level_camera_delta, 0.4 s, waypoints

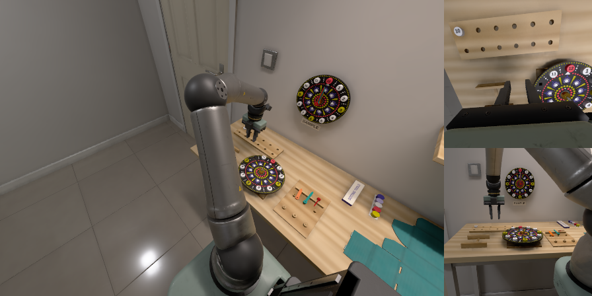R 151 559 621, 0 100 0, 67 0 -74, 31. Base. Camera 672, 0 72 70, 100 0 0

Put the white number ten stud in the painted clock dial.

R496529661501500500500
